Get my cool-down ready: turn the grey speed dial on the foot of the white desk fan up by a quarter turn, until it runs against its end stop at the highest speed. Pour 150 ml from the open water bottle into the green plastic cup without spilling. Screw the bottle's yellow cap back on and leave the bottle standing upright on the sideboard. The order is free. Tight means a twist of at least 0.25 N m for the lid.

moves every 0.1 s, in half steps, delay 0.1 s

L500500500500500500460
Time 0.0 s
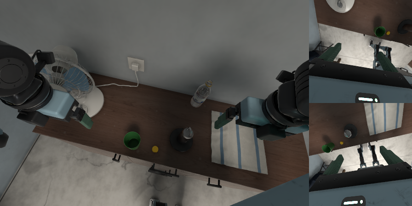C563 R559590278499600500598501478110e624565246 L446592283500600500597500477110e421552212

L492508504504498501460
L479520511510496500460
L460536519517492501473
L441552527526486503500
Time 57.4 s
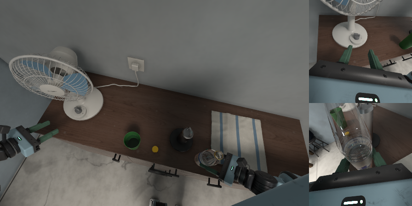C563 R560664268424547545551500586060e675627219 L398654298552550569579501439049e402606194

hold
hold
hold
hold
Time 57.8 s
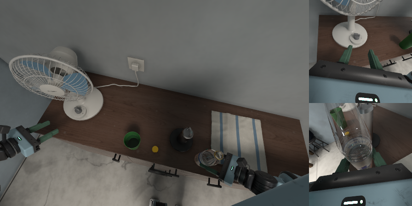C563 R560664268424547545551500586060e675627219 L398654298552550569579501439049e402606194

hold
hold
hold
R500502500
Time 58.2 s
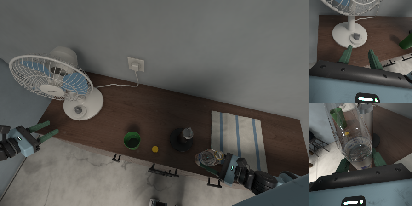C563 R560664268424547545551500586060e675627219 L398654298552550569579501439049e402606194

R500506500
R500510500
R500512500
R500500500
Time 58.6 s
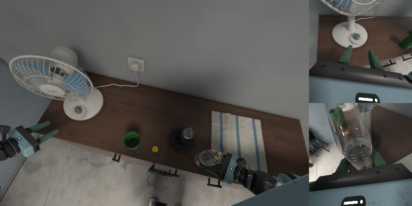C563 R560665269424547545551500586060e675628219 L398654298552550569579501439049e402606194

hold
hold
hold
hold
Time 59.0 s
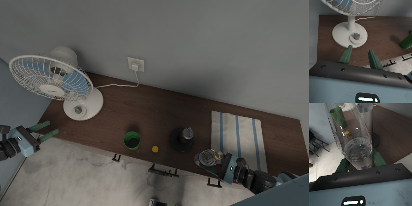C563 R560665269424547545551500586060e675628219 L398654298552550569579501439049e402606194

hold
hold
hold
hold
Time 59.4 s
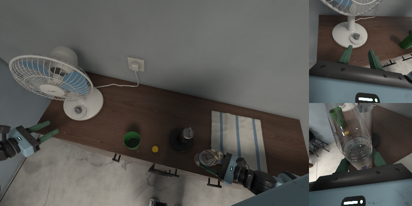C563 R560665269424547545551500586060e675628219 L398654298552550569579501439049e402606194

hold
hold
hold
hold
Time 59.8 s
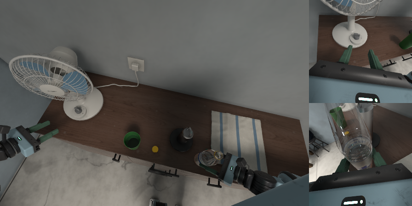C563 R560665269424547545551500586060e675628219 L398654298552550569579501439049e402606194

L518500496501504508512
L541498494501510518500
L569498490501516531500
L587498487500522538500e504468475
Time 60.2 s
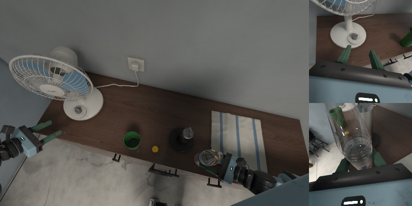C563 R560665269424547545551500586060e675628219 L401654298552552568578504437055e403604192

L598496486499528543500e505460481
L601496485498530544500e504456495
L602496487498532542500e504452508
L602496487496534540500e502458517
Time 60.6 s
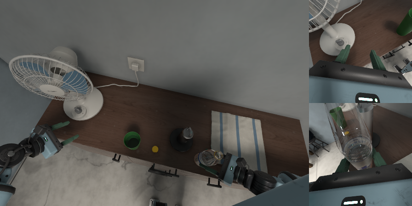C563 R560665269424547545551500586060e675628219 L423653294544569558558528423061e403596188

L604496485496536540500e500468528
L601494485496536538500
L602496484493538535500
L604496485491538534500
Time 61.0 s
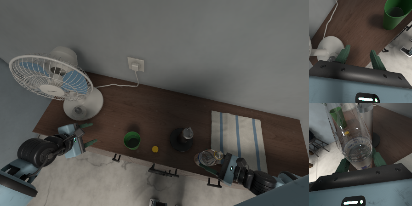C563 R560665269424547545551500586060e675628219 L445652291535582546526538411061e404588194

L604496485491540534500
L604496485491542531500
L605496483488542529500
L603496482486542527500
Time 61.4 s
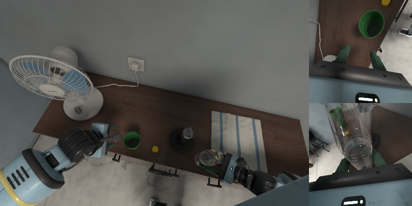C563 R560665269424547545551500586060e675628219 L467652287524592531489535407061e403593212

L603496482486544527500
L603496482485544526500e571586653
L602506481483544525500e594570646
L598520483483544522500e605558626
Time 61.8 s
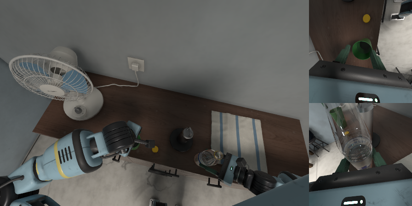C563 R560665269424547545551500586060e675628219 L489651283512598516454520414061e413612243

L585546483481540518500e593548592
L565566485483534515500e571530561
L539572490491522508500e539522528
L518568496e513524503
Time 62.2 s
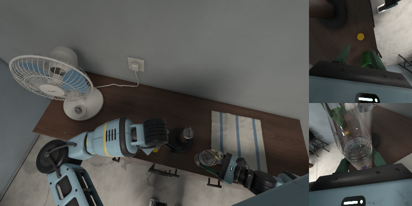C563 R560665269424547545551500586060e675628219 L506659280500600501428501430061e433622264

L504552498
L500534500
L500518500
hold
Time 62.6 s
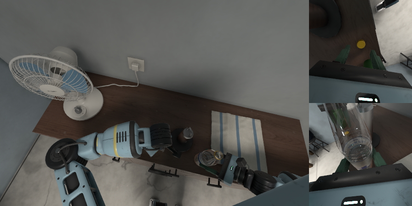C563 R560665269424547545551500586060e675628219 L509671279499600500426500433061e434626264

hold
hold
hold
hold
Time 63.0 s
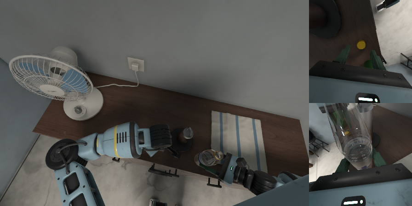C563 R560665269424547545551500586060e675628219 L509671279500600500426500433061e434627264

hold
hold
hold
hold
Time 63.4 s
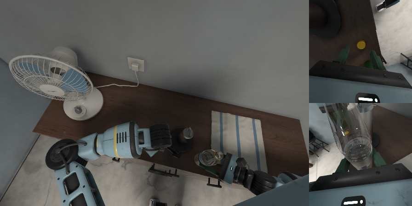C563 R560665269424547545551500586060e675628219 L509671279500600500426500433061e434627264

hold
L500502500500500500488
L500514497
L498530496
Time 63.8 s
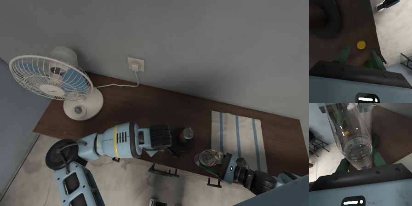C563 R560665269424547545551500586060e675628219 L509671279500600500426500433061e434627264

L498538496
L498536496
L500528497
L500518500
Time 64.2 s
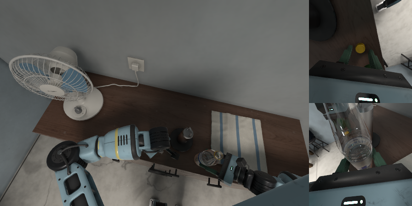C563 R560665269424547545551500586060e675628219 L509678278500600500426500433049e434630262

L500508500
hold
L500500500
hold
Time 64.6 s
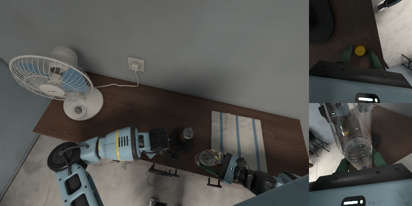C563 R560665269424547545551500586060e675628219 L509681278500600500426500433049e434631262

hold
L500500500500500500460
L500500500500500500460
L500500500500500500461
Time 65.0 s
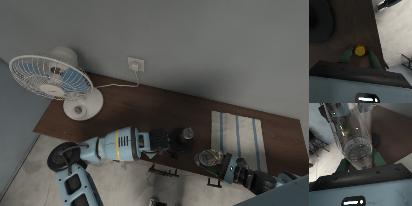C563 R560665269424547545551500586060e675628219 L509681278500600500426500433039e434631262

hold
hold
hold
hold
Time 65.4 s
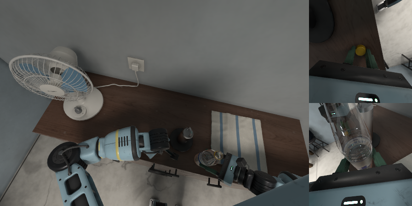C563 R560665269424547545551500586060e675628219 L509681278500600500426500433031e434631262

hold
hold
hold
L500480500
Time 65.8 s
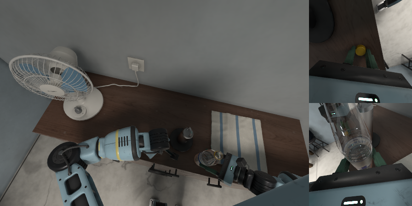C563 R560665269424547545551500586060e675628219 L509681278500600500426500433031e434631262

L500456500
L500430500500502500500
L503410500500504500500e505460519
L503396500500506500500e507450523
